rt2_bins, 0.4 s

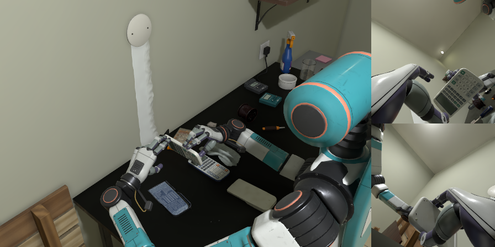R 522 -18 163, 17 91 -37, 5 37 93, 70, tips 15 4 123, 23 89 123, 6 89 123, -8 28 65, -17 31 56. L 574 65 183, 17 -94 -31, 3 32 -95, 88, tips 15 4 122, 24 -99 121, 6 -99 123, -8 -32 78, -18 -32 70. Camera -84 690 959, 54 -60 -59, -75 -66 -1

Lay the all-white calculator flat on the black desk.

0 134 131 147 185 121 133 105 128 128 128 128 128 128 128 128 128 128 128 128 128 128 128 132 112 137 80 133 123 14 128 128 128 128 128 128 128 128 128 128 128 128 128 128 128
